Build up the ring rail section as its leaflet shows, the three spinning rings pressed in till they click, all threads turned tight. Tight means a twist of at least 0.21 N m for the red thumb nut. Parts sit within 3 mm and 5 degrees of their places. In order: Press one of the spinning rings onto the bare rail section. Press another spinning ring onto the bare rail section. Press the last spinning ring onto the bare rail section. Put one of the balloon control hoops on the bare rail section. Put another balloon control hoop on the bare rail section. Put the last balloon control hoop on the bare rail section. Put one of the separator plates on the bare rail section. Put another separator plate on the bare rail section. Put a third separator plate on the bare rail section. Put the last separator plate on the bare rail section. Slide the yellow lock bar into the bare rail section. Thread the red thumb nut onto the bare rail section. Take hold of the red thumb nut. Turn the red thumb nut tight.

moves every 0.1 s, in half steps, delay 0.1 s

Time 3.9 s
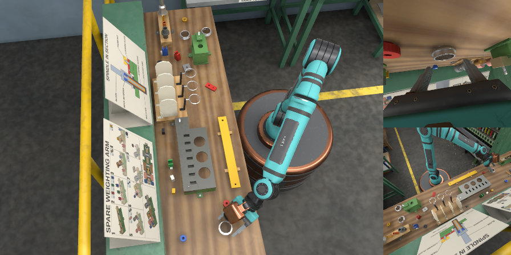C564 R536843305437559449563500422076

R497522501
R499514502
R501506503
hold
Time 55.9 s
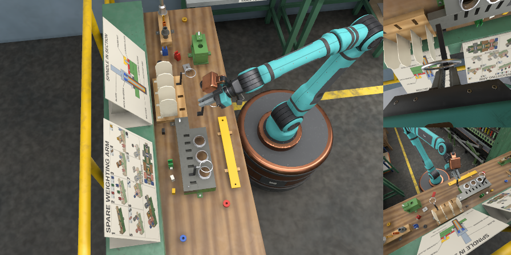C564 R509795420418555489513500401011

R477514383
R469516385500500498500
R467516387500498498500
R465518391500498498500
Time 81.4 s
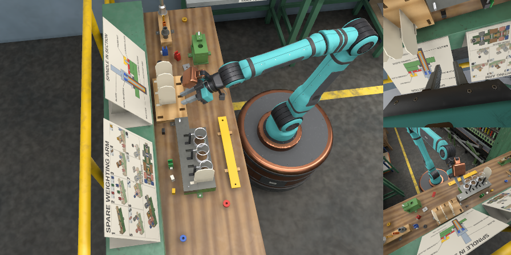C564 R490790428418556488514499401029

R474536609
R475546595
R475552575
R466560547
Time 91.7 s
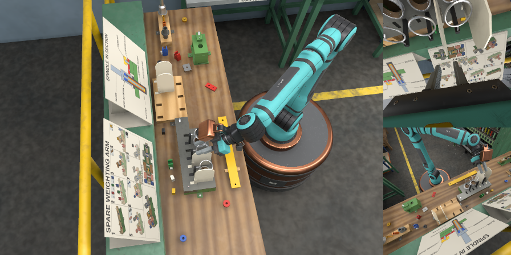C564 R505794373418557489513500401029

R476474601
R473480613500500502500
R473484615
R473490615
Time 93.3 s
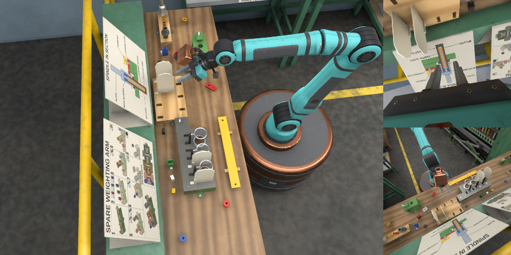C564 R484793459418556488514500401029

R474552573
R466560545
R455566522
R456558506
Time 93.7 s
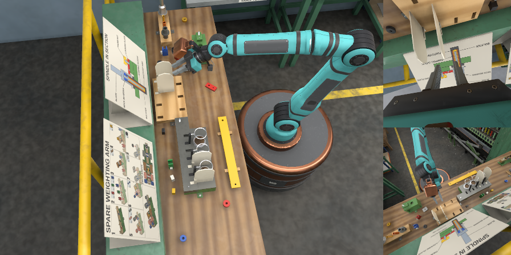C564 R479802471418556489514500401029

R468540499
R484518499500500502500
R496506498
hold
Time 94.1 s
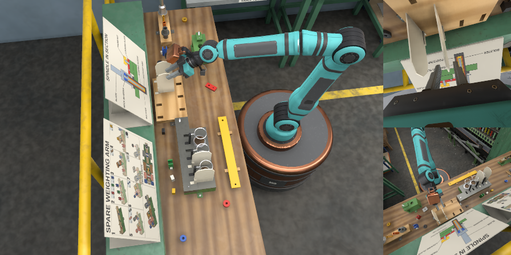C564 R472811471418556489513500401029

hold
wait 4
R504498498
hold
hold
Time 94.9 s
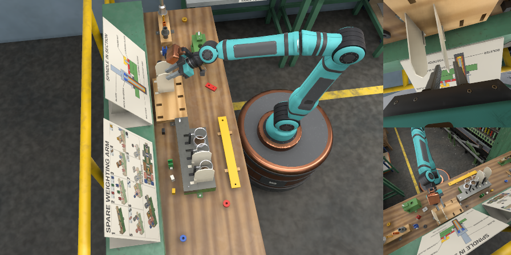C564 R472811471418556489513500401029

hold
R488502498
R472506497
R458510496
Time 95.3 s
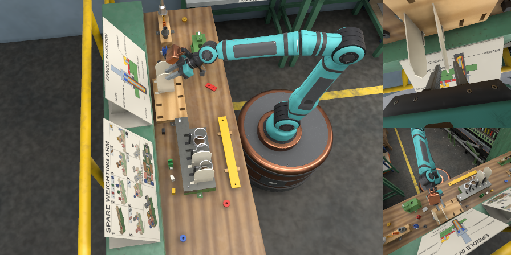C564 R470811471418556489513500401029

R454510494
R460508494
R470506495
R484502499500500500500
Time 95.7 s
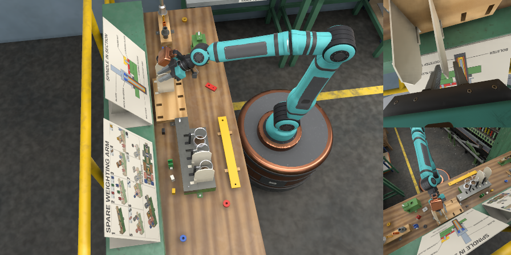C564 R462814470418556489514500401029

R496500498
R502500500
hold
hold
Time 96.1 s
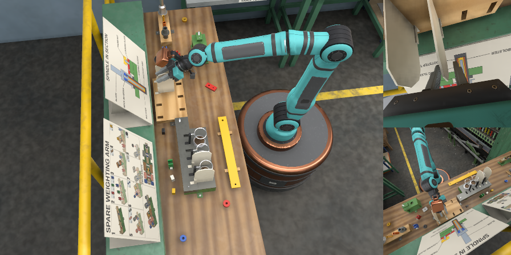C564 R460815469418556489514500401029

R502498500500500500470
hold
hold
hold
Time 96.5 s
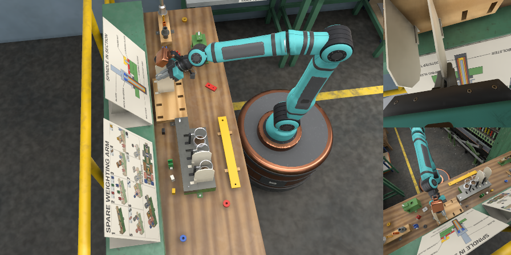C564 R460815469418557489514500401002

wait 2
R502482500
R504464498
R506442496
R508430490
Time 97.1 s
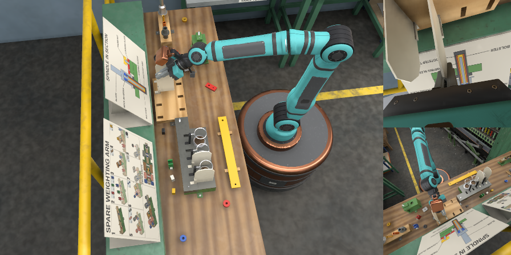C564 R460811469418557489514500401002

R519428467
R532434441
R543442414
R548450402
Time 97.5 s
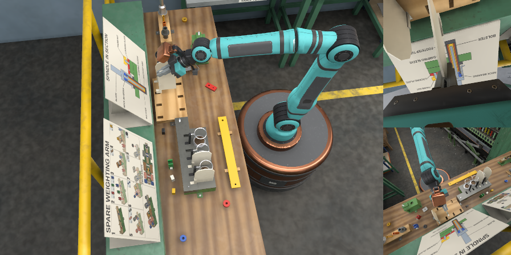C564 R465797460418557489513500401002

R552456398
R552456396
R552456396
R552458396
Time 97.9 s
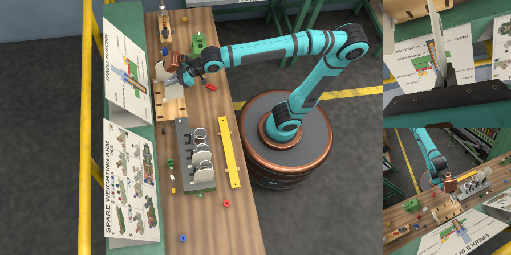C564 R473790442418556489513500401002

R552456398
R552456398
R550458398
R550458396
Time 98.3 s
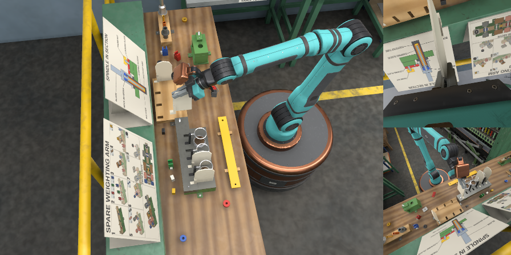C564 R483782423418556489513500401002

R550456398
R552458398
R550462400
R548472404
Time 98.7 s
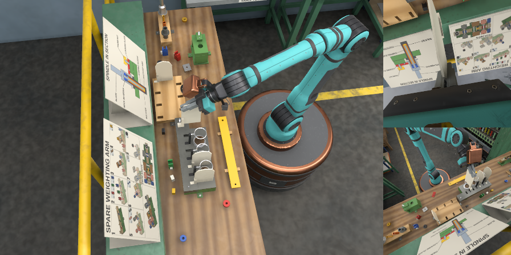C564 R492775403418556489513500401002

R539502422
R528534445
R517568469
R508586488
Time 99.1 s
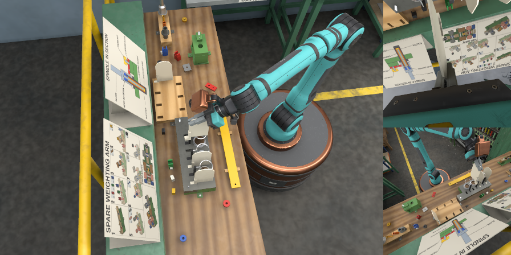C564 R499777389418556489513500401002

R504596498
R502592502
R502576502
R502554502
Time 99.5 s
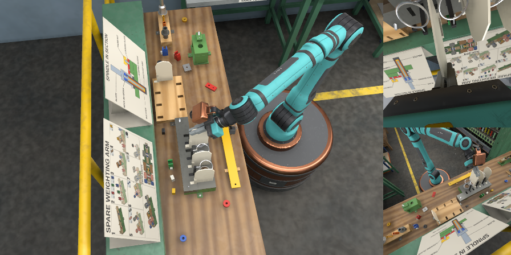C564 R499795388418556489514500401002

R502528502
R502510502
hold
hold
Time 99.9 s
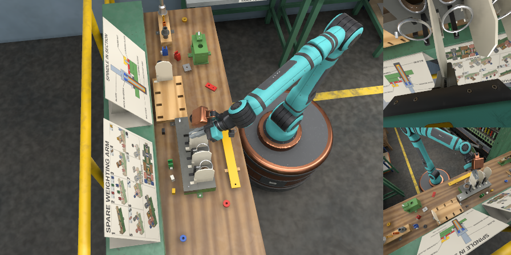C564 R499800388418557489514500401002

hold
R502502502
R502506502
R502510502
R502510500
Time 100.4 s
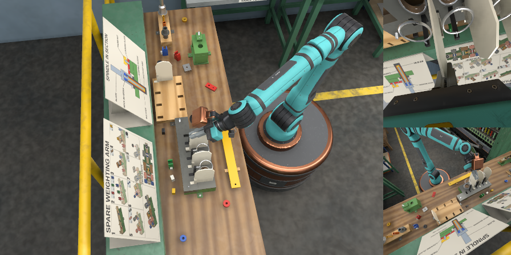C564 R499801388418556489514500401002

R502510500
R502510502
R502510502
R502512502
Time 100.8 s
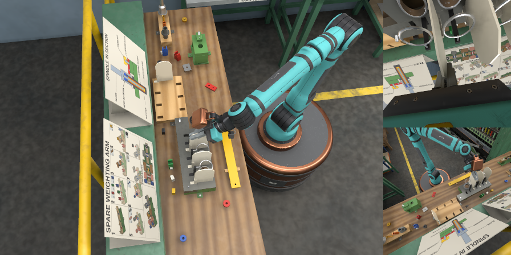C564 R499804388418556489514500401002

R502512502
R502510502
R502508500
R502508500
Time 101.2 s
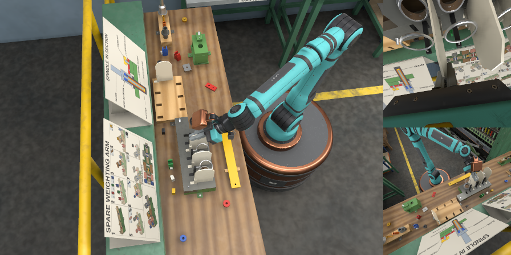C564 R499806388418556489514500401002

hold
hold
R500500502500500500527
hold
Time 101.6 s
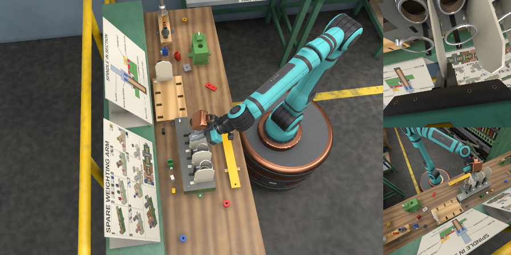C564 R499807388418557489514500401002

hold
hold
hold
hold
R510474502
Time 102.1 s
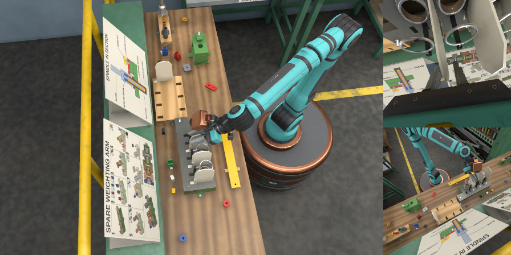C564 R499808388418557489514500401029

R518448503
R524428511
R521426521
R506440544
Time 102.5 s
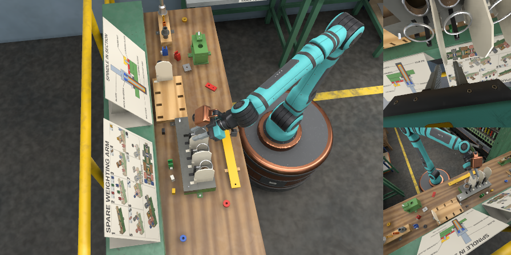C564 R502798389418557489514500401029

R491456568
R477472595
R472476613
R472482623
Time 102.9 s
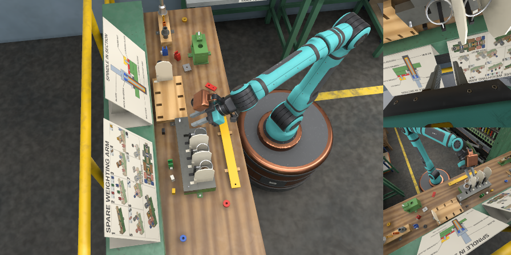C564 R500791403418557489514500401029

R472486623
R470490623
R470494625
R470498625
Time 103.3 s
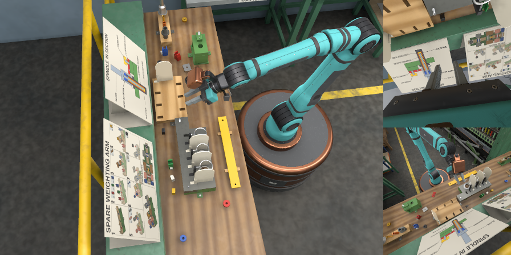C564 R494788426418557488514500401029

R470498625
R470502625
R470504625
R470510625
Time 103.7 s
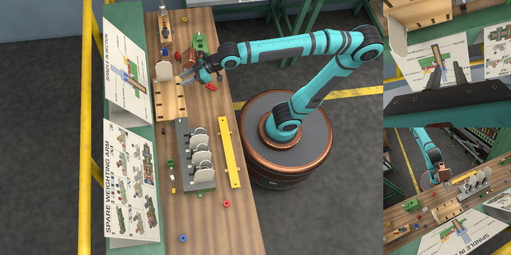C564 R488788450418556488514500401029

R470516625
R470526623
R470534617
R473544605
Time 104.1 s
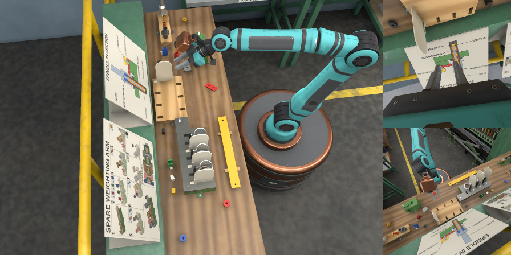C564 R482792473418556488514500401029

R475552587
R466564557502500502500
R453570530
R452562508
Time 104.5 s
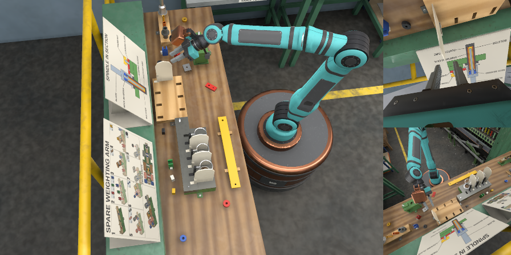C564 R476803488418556488514500401029

R464544499
R484522497
R496506498
hold
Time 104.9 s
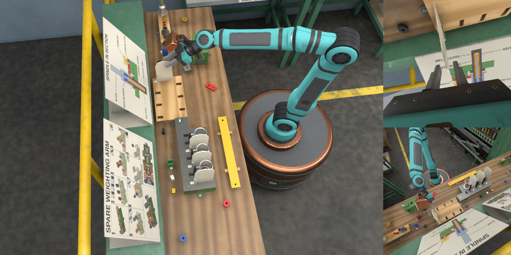C564 R469811488418556489514501401029

hold
R488502496
R472508495498500500500
R458512493
R456512495
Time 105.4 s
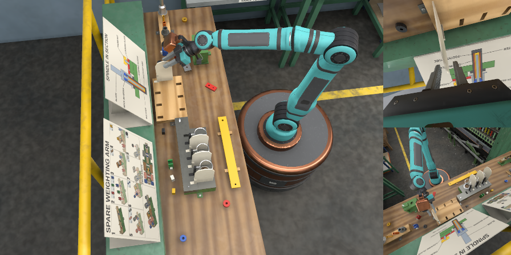C564 R467812488418556489514500401029

R462508495500500500500
R472506495
R484502497
R496500498
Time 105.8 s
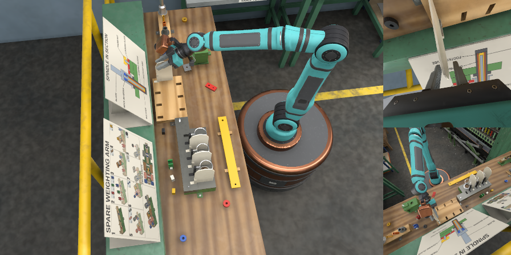C564 R459814487418556488514500401029

hold
hold
R502498500
R502498500500500500470
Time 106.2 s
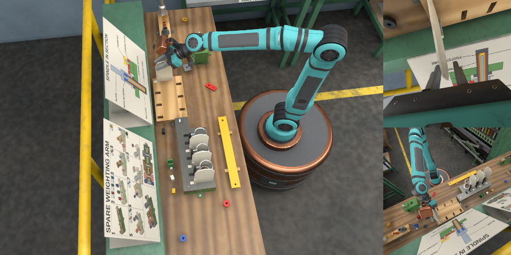C564 R458815487418556488514500401029

hold
hold
hold
hold
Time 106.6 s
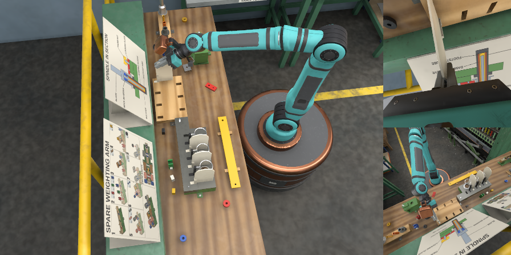C564 R458815487418556488514500401002

hold
R502482498
R502464498
R504442496
R510432490
R519428467
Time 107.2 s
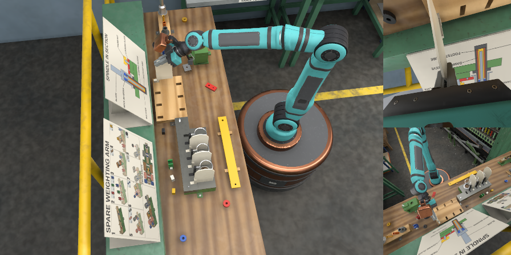C564 R458810486418556488514500401002

R532434443
R541442419
R549450404
R552454398
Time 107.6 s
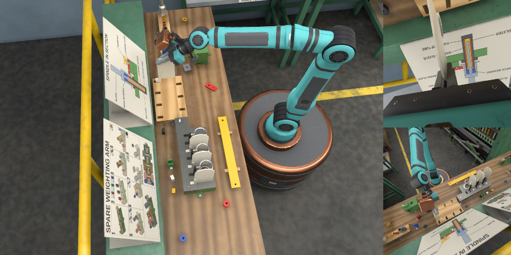C564 R464796475418556489514500401002

R552456398
R552456398
R550456398
R552456398
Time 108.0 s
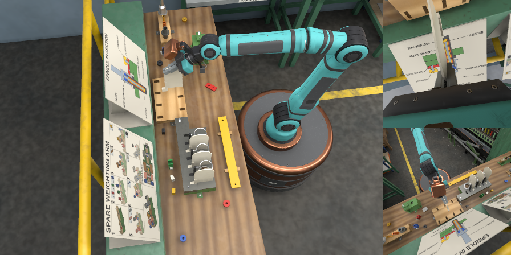C564 R472789458418556489514500401002

R552456398
R552456398
R550456398
R550458398
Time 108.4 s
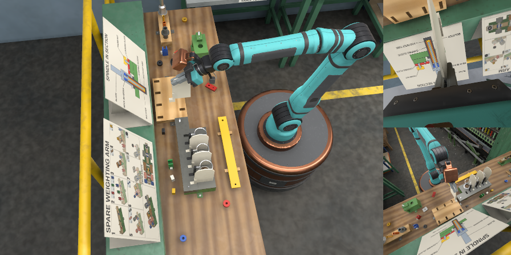C564 R482781438418556489514500401002

R550460400
R550462402500500500500
R549472408
R539502424
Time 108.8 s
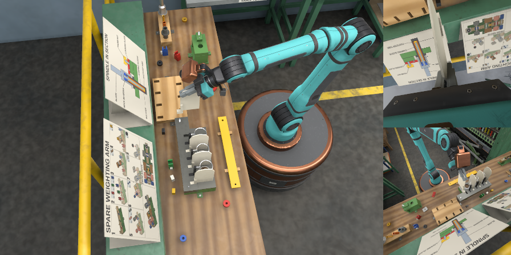C564 R491774419418556489513500401002

R528536445
R515568469
R507586488
R504594498
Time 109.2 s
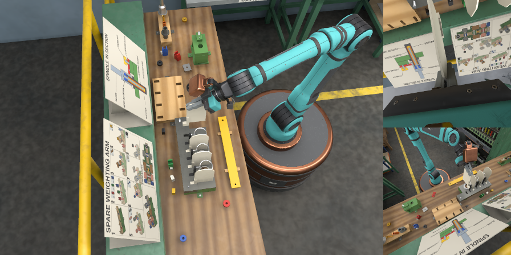C564 R497781407418556489513500401002

R504592502
R502574502
R502554502
R502528502
